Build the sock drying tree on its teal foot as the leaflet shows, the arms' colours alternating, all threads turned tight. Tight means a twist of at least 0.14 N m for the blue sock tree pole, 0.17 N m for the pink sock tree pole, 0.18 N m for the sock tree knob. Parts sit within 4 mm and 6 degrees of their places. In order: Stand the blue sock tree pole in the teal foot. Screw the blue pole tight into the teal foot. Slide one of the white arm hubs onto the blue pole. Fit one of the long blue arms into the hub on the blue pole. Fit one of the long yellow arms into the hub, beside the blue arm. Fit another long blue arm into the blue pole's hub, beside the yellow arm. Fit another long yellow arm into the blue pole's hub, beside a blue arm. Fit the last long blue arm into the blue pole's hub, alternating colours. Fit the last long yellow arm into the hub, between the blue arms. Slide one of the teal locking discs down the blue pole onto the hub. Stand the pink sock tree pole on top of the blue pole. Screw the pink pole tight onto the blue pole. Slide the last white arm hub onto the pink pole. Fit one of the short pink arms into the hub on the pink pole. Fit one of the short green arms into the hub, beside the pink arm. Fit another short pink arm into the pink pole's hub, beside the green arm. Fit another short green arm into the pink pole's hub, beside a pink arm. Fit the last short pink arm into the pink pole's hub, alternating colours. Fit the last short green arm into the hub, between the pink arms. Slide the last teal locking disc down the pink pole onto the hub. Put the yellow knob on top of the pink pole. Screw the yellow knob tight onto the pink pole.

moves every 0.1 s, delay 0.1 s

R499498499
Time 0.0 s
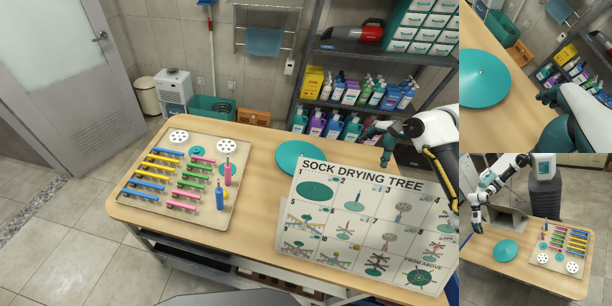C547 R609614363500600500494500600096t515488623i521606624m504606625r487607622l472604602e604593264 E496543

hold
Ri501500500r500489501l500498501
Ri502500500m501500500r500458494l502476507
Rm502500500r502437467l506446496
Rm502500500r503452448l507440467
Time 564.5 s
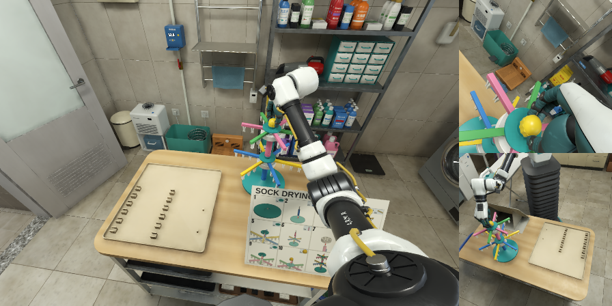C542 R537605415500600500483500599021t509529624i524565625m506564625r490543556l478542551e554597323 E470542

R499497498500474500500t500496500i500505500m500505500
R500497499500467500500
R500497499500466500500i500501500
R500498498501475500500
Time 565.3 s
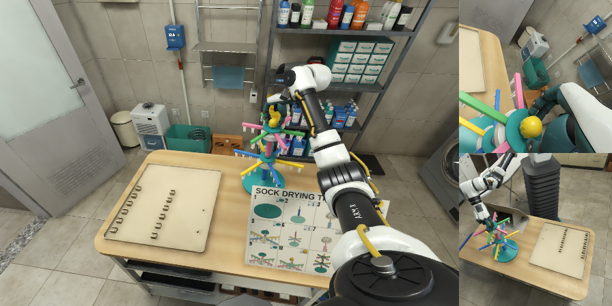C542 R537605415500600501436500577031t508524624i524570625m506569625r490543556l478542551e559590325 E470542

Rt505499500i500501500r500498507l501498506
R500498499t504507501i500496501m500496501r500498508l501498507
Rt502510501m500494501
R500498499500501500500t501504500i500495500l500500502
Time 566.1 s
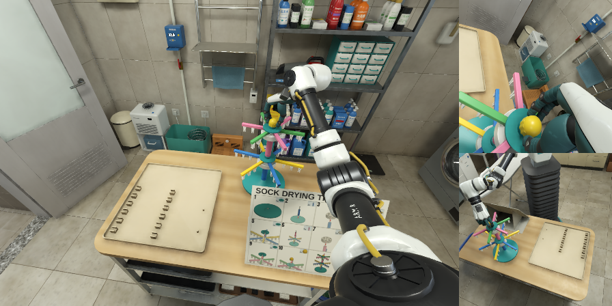C542 R537605416500600500438500578025t514526625i524566626m506566625r490540566l479539559e559590326 E470542

R499497498500507500500t504533487r500500497l501501497
R499497498500511500500m499485494r500500497
R500497499500515500500r500500497l500500498
R500497499500518500500t506531488i498485495m500486494r500500497l500500498
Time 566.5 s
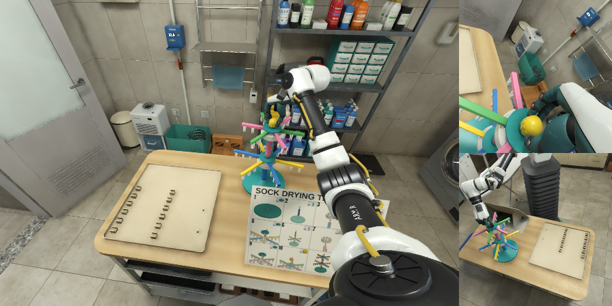C542 R537605415500600500445500583022t512528624i524565625m506566625r490540562l479540556e559591325 E470542

R500497499500520500500t508529489i498486495l500500498
R500497499500519499500t509528490m500487495r500501497l500501498
R500497499500516499500t510527491i497488496l500501498
R500497499500514499500t512526491m500488495r499501498
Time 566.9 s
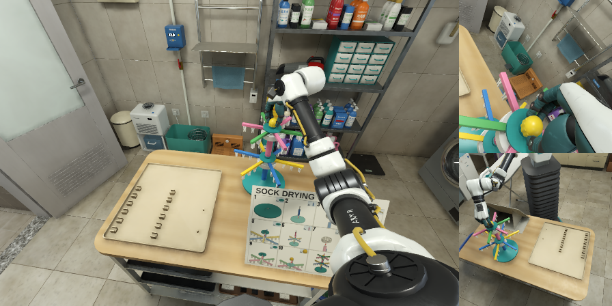C542 R537605415499600500466500594021t509529624i526564625m506565625r491540559l479540553e558595324 E470542

R500497499500513500500t513525492r499501499l500501499
R499497498500511500500t512524492m499491496l500501499
Rt513524492r500501499
Rt513523492i496488496m499492497r500501499
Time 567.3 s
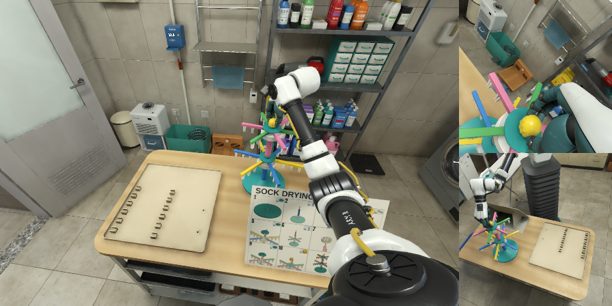C542 R538605415499600500482500598020t509529624i525564625m507563624r490542557l478541551e555597323 E470542

hold
hold
R498497498500497500500t507512497i499493498m500496498
R498497498500493500500t500499500i501500500m500499500
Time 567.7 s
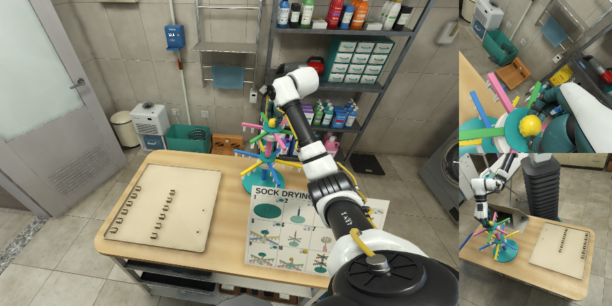C542 R537605415500600500483500599020t509529624i524565625m506563624r490542556l478542551e555597323 E470542

R498497498500483500500t500498500i501502500m500502500
R498497498500473500500t500496500i500504500m500504500
R499497498500466500500t501497500i500504500m500505500
R500497499500467500500
